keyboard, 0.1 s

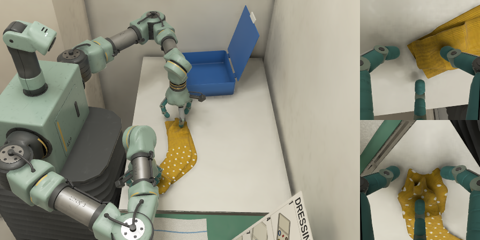R -115 1024 716, 1 100 0, -25 0 97, 67, tips 0 -41 147, 36 21 146, -36 20 146. L -11 1017 1044, 0 100 0, 26 0 -97, 67, tips 0 41 146, 36 -21 146, -36 -21 146. Base. Camera 1049, 0 70 71, 100 0 0

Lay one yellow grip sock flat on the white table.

R> a3 f3 s2 q1 L> a3 r9 w11 q1
